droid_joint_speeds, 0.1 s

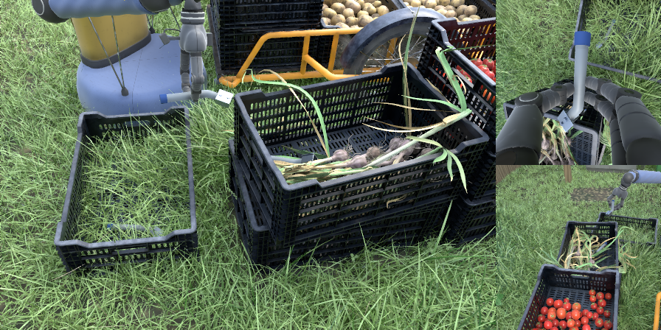R joints 1 14 -3 113 -25 -102 -115, 653 -349 529, 22 -31 -93, -76 54 -36, 15, tips 0 -18 176, 15 19 178, -15 19 178. Torso joints 564. Camera 1357 -1058 1251, -42 57 -71, 79 61 2

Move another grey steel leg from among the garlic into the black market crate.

[-0.47, 0.06, 0.20, 0.32, 0.12, 0.19, -0.13, 1.00, 0.000, 0.000, 0.000, 0.000, 0.000, 0.000, 0.000, 0.000, 0.000, -0.003]
